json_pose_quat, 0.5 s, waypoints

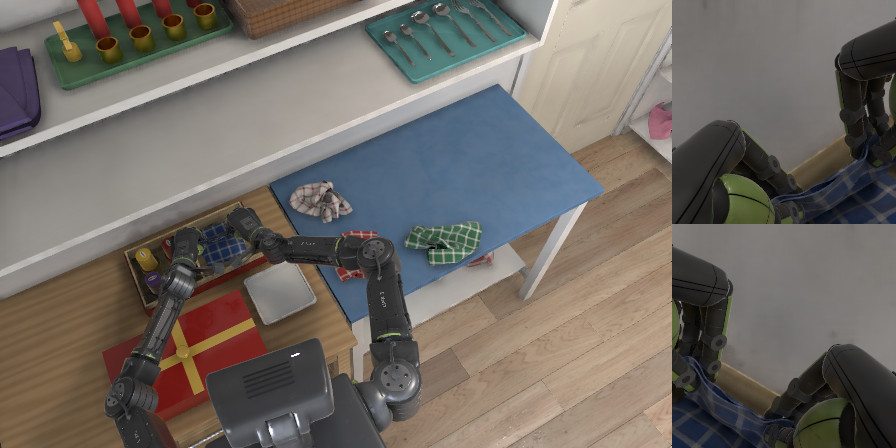R 716 -86 878, 49 25 -83, 85 8 53, 0, tips 16 37 125, 22 50 126, 4 49 126, -12 47 121, -28 90 109. L 722 0 877, 46 -32 -83, -83 19 -53, 0, tips 15 -36 125, 22 -49 125, 4 -47 125, -13 -47 122, -27 -49 110. Base. Camera -196 -9 2206, 49 -22 -84, -46 -89 -4
{"right": {"position": [0.716, -0.086, 0.878], "rotation": [0.110, 0.623, 0.726, 0.269], "gripper": 0.000, "thumb": [0.016, 0.037, 0.125], "index": [0.022, 0.050, 0.126], "middle": [0.004, 0.049, 0.126], "ring": [-0.012, 0.047, 0.121], "little": [-0.028, 0.090, 0.109]}, "left": {"position": [0.722, 0.000, 0.877], "rotation": [0.091, -0.573, 0.767, -0.276], "gripper": 0.000, "thumb": [0.015, -0.036, 0.125], "index": [0.022, -0.049, 0.125], "middle": [0.004, -0.047, 0.125], "ring": [-0.013, -0.047, 0.122], "little": [-0.027, -0.049, 0.110]}, "base": [0.000, 0.000, 0.000]}

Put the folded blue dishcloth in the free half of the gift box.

{"right": {"position": [0.708, -0.085, 0.871], "thumb": [0.016, 0.054, 0.119], "index": [0.020, 0.040, 0.122], "middle": [0.005, 0.043, 0.123], "ring": [-0.013, 0.047, 0.121]}, "left": {"position": [0.713, 0.001, 0.870], "rotation": [0.091, -0.576, 0.764, -0.276], "thumb": [0.017, -0.056, 0.119], "index": [0.020, -0.040, 0.122], "middle": [0.004, -0.043, 0.123], "little": [-0.027, -0.050, 0.109]}}
